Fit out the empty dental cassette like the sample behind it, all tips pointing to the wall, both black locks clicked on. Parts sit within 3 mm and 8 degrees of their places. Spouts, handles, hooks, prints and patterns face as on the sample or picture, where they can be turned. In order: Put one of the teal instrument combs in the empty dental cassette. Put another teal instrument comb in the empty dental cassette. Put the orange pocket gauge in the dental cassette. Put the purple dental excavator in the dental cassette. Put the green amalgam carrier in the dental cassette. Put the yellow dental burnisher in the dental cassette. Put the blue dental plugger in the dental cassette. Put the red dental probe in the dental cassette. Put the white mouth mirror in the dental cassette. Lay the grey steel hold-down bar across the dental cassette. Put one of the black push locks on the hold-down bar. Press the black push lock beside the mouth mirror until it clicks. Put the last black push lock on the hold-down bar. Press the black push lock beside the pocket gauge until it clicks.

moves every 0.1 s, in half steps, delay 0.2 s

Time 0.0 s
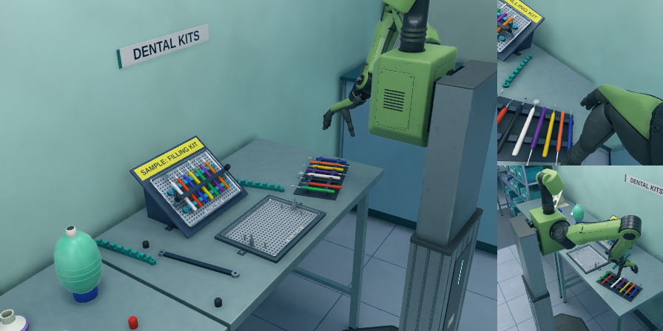C527 R578685681500600500423500564096t515488623i521606624m504606625r487607622e627574689

hold
R500494500e500494500
R500480500e500480500
R500466500e500466500
R501460498e500460500
R501466498e500466500
R500482500e500482500
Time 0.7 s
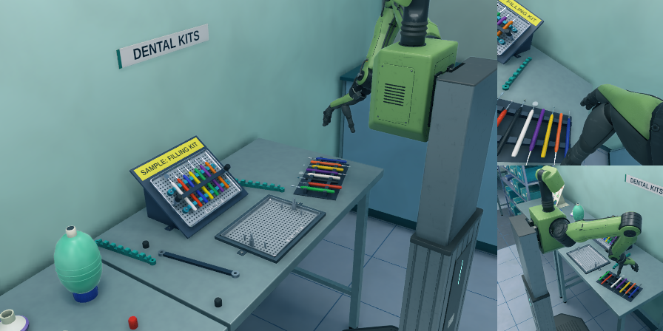C527 R578679681500600500423500564096t515488623i521606624m504606625r487607622e627568689

hold
hold
hold
hold
hold
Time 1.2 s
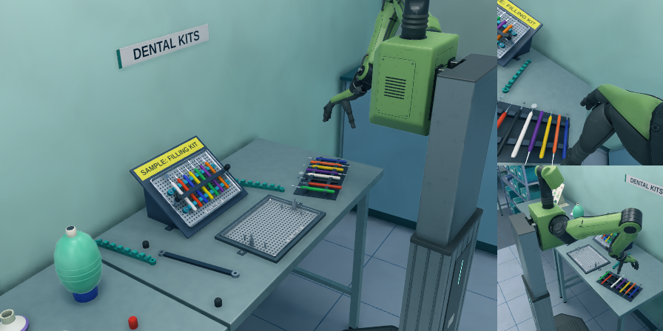C527 R578677681500600500423500564096t515488623i521606624m504606625r487607622e627566689

Rr500499500
Ri501500500m501500500r500482501
Ri502500500r501452490
Rm502500500r502437461
Rr502456449
Ri501500500r502482461
Rr501498480
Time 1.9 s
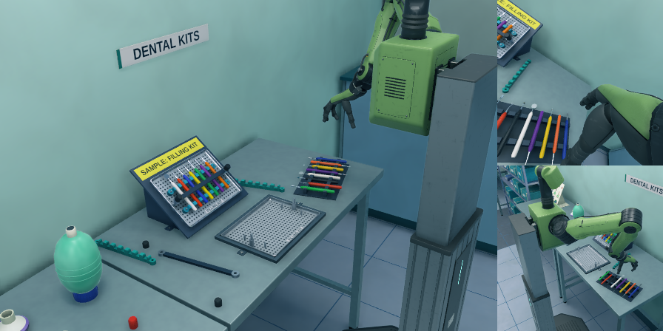C527 R578677681500600500423500564096t515488623i523605624m505606625r489547598e627566689

Rr500500492
Rr500500495
B500500504
B499500513
B497500524
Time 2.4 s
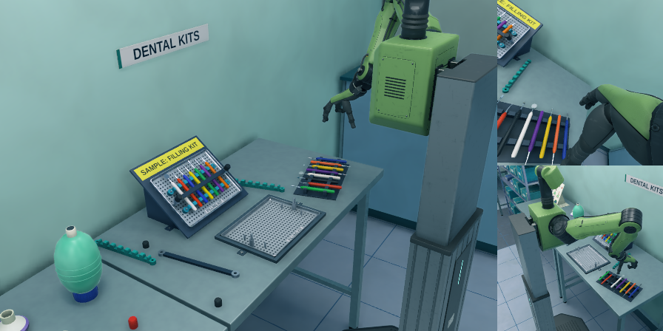C527 R578677681500600500423500564096t515488623i524605624m506606625r490540566e627566689

B496500534
R497498497 B496500543
B495500551
B494500558
B493500566
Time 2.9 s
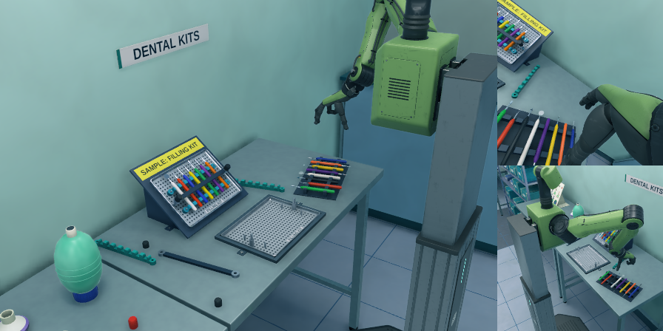C527 R566677675500600500416500555096t515488623i524605624m506606625r490540566e611566689

B493500572
R498500499 B492499577
B492499580
B492499582
B492499583
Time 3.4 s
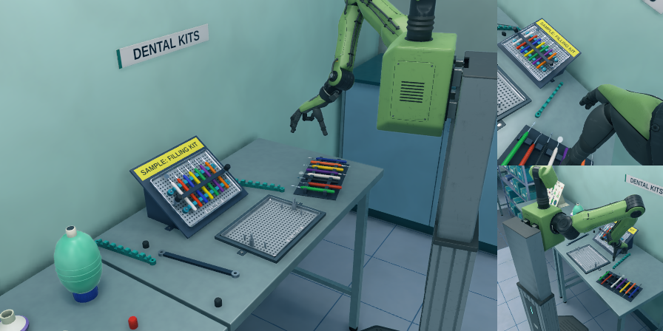C527 R543677658500600500405500532096t515488623i524605624m506606625r490540566e582566681

B491499583
B492499582
B492499579
B493499575
B493499569
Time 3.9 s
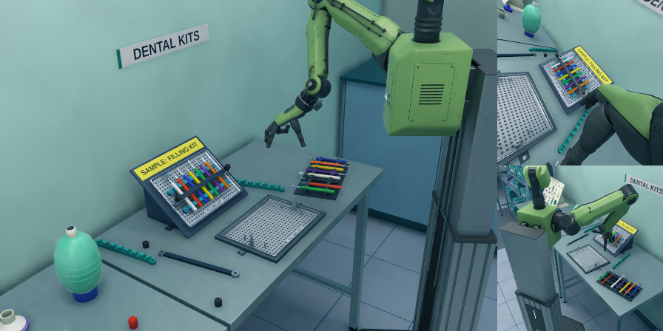C527 R522677630500600500400500502096t515488623i524605624m506606625r490540566e552566664

B494499563
B494500556
B495500548
R502500501 B496500539
B497500530
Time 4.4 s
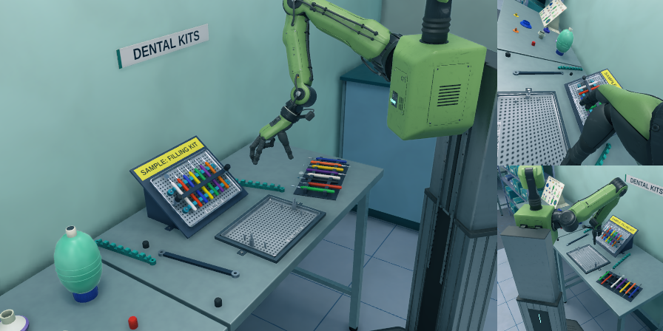C527 R513677605500600500402500478096t515488623i524605624m506606625r490540566e535566646

B498500519
R501500503 B499500510
hold
hold
hold
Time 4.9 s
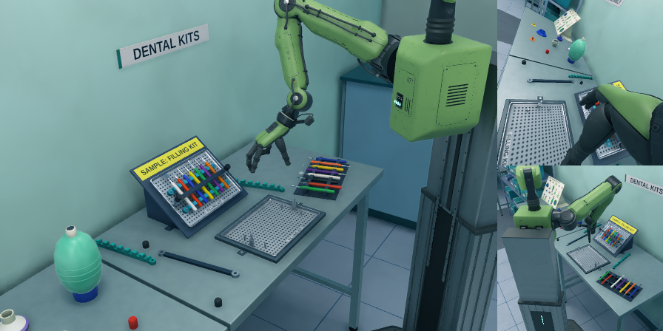C527 R511677596500600500404500471096t515488623i524605624m506606625r490540566e531566641

hold
R498504510499504502500t500505501i500491501m500494500
R496508522497510503500t500512501i500485501m500488500
R494514541496520505500i500486500m500488500
R494518557494526508500t500513500i500489500m500488500
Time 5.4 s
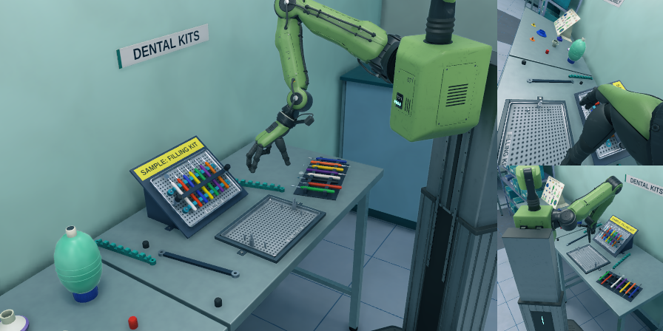C527 R511678597499600500404499473096t515491624i524600625m506603625r490540566e533568645

R492522571492532507500t500513500i500488500m500488500
R491526582491538509500t500514500i500487500m500488500
R493528583489542510500t500513500i500488500m500488500
R495526579488542512500t500511500i500489500m500488500
R498524567485542513500t500510500i500495500m500488500
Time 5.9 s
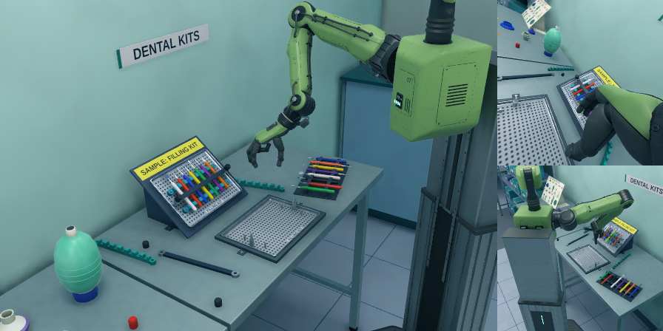C527 R508683614491599494400492501054t515511624i524578625m506583625r490540566e552586669

R500522553485542513500t500508500i500496500m500495500
R499520541488544512500t500502500i500498500m500496500
R496518533489548510500t500499500i500499500m500499500
R495520526488550508500t500503499i500497499m500496499r500500499
R494520522489552504500t500502500i500499500m500499500r500501500
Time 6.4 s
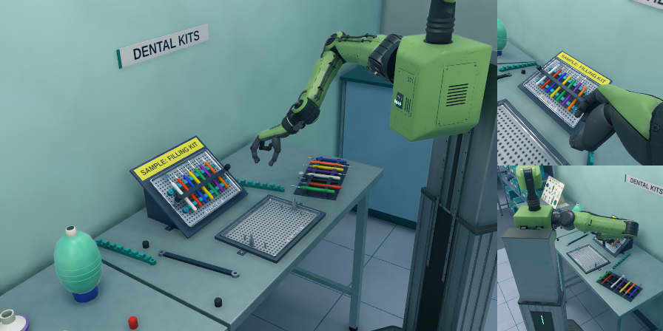C527 R507689629477596487410484540033t515523624i524570625m506571625r490540566e583619679

R494518517491554500500t500503500i500498500m500498500r500500499
R492516516493554497500t500506499i500497500m500497499r500500498
R490516517493554492500t500500501i500501500m500501500r500500501
R491518520494554489500t500498500m500501500r500500501
R492518523495552487500
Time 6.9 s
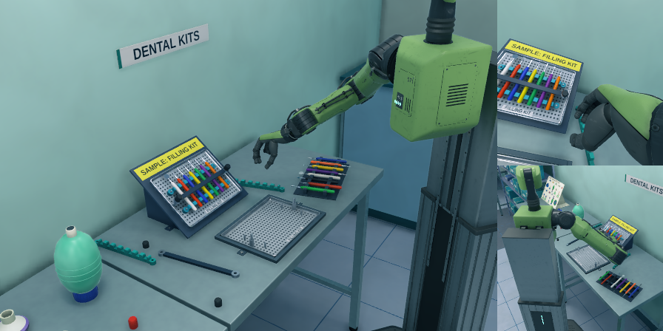C527 R505695635471595492440488579025t515527624i524567625m506567625r490540564e592649664

R493518525496552485500
R492520527497552483500
R490522531497552483500
R490524537499552482500
R490528542499550482500
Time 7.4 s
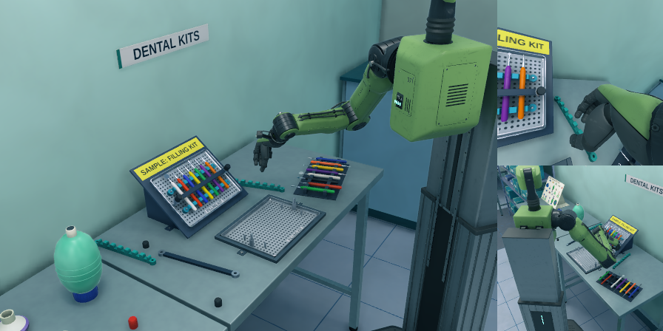C527 R503700641482598499482498598030t515524624i524569625m506569625r490540566e581662649

R489532548501548483500
R491534549501546483500
R493528543501536487500
R496522533502524492500
R500512520
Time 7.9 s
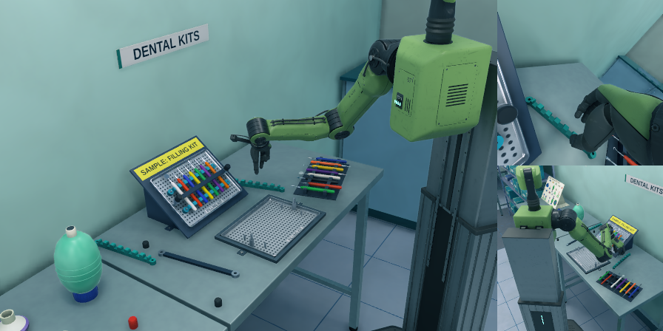C527 R501709652499600503526498597030t515524624i524569625m506569625r490540566e567663641

hold
R503498503500500500500
hold
R500500500500500500500
R500502500
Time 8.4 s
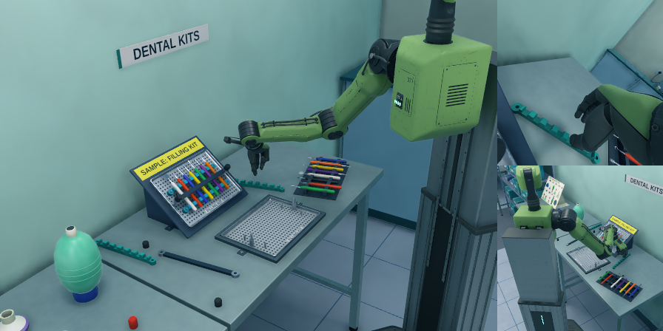C527 R501711656501600503533496594030t515524624i524569625m506569625r490540566e565662640

R500514500
R500528500497500501500
R501544498497500503500
R500550500495500502500
R502548501
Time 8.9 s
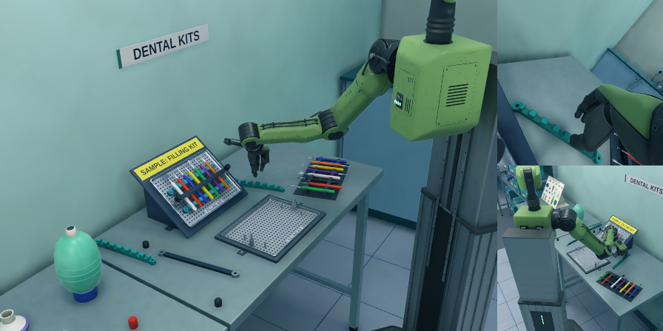C527 R501715656501600502533498594030t515524624i524569625m506569625r490540566e566663639

R500540500497502503500
R500530500497500503500
R500522500497500501500
hold
hold
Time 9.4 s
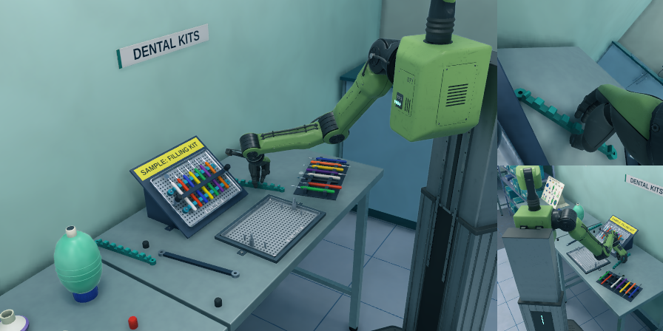C527 R501726656500600499533501594030t515524624i524569625m506569625r490540566e566665636

hold
R500500500
Rt500504500i500496500m500497500
Rm500496500
Rt500504500i500495500m500496500
Rt500503500i500495500m500496500
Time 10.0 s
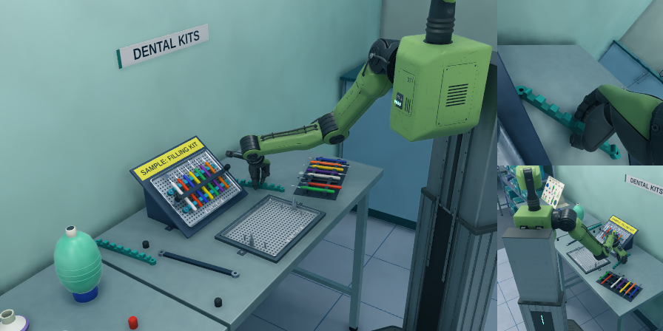C527 R501727656500600498534502594025t515527624i524566625m506567625r490540566e566665636

Rt500503500i500495500m500496500
Rt500503500i500495500m500496500
Rt500503500i500495500m500496500
Rt500503500i500495500m500496500
Rt500503500i500495500m500496500
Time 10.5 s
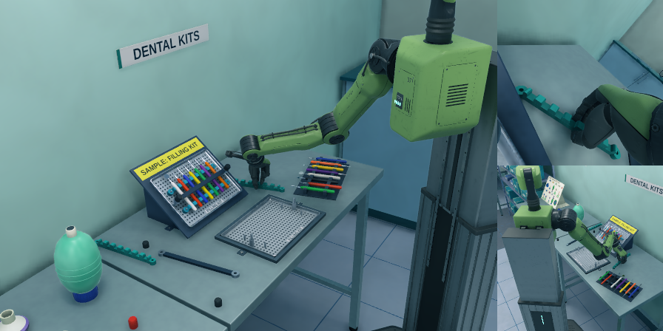C527 R501727656500600498534502594014t515531624i524559625m506561625r490540566e566665636

Rt500504500i500494500m500496500
Rt500499500i500500499m500495500
Rt500501500i500499499m501500500
Rt500509497i499495498m500498498r500500499
Rt501518494i498491497m500495496r500500497
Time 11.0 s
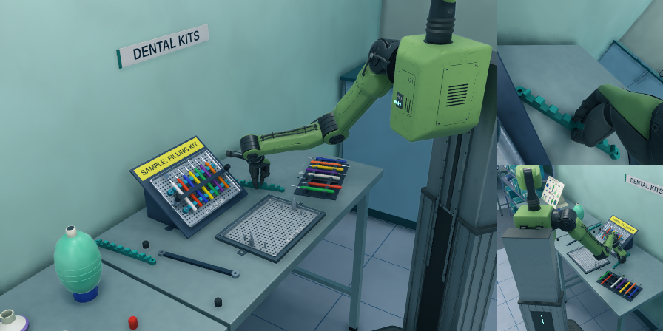C527 R501727656499600498534502594011t515530625i524556625m506556626r490540566e566665636

Rt502522492i497488496m499491495
Rr500500497
Rr500500497
Rt503520493
Rr500500497
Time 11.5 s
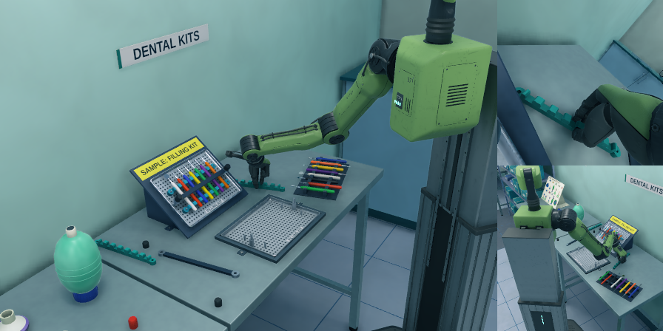C527 R501727656499600498534502594007t515533624i524555626m506556624r490540562e566665636

Rr500497498
hold
hold
hold
hold
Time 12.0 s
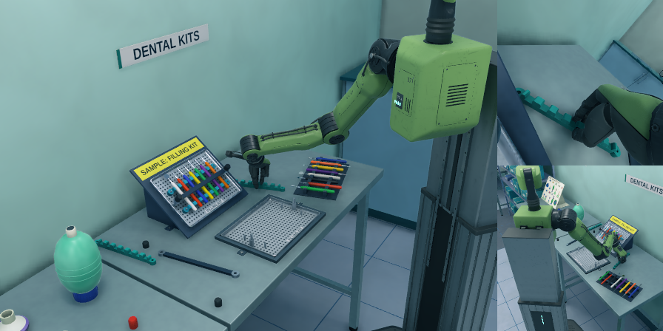C527 R501727656499600498534502594007t515533624i524555626m506556624r490538559e566665636

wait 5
R501486498
R501470498503500499500
R503450499504500500500
R506434501508500502500
R520424500513496506500
R535424496515488511500
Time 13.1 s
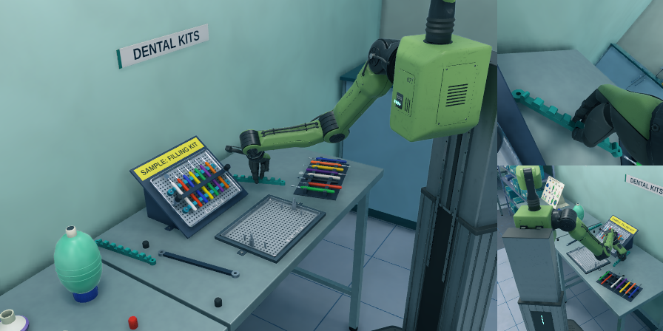C527 R501717656499600502533498594007t515533624i524555626m506556624r490538559e567663639

R541428492515472511500
R541434488513458506500
R533442485512448499500
R525450483512446492500
R521456483511446490500
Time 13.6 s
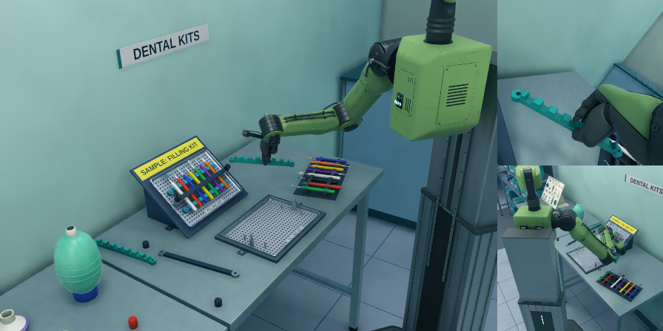C527 R510699655490599513506488599007t515533624i524555626m506556624r490538559e581658654

R519464482512450488500
R514474484509460489500
R509484489507472490500
R504492495504484495500
hold
